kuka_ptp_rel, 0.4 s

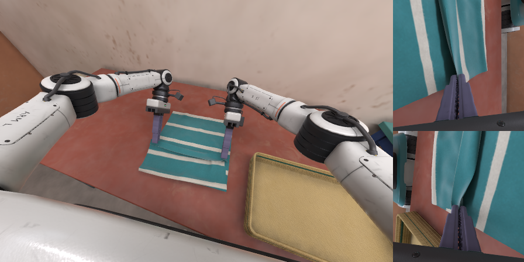R joints 78 -4 -95 32 -66 112 -50, 422 -37 832, -68 1 -73, 73 -1 -68, 3. L joints 82 24 -103 48 112 -113 -66, 433 256 833, -68 1 -73, -73 1 68, 3. Torso joints 325. Base. Head 12 50. Camera 145 16 1289, 63 13 -77, 21 -98 0

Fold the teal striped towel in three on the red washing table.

R: PTP_REL {A1 0.01, A2 0.72, A3 0.06, A4 1.12, A5 0.06, A6 -0.18, A7 0.39}
R: GRIP(5.1)
L: PTP_REL {A1 -0.06, A2 -1.11, A3 -0.13, A4 -1.00, A5 -0.36, A6 -0.37, A7 -0.20}
L: GRIP(5.1)
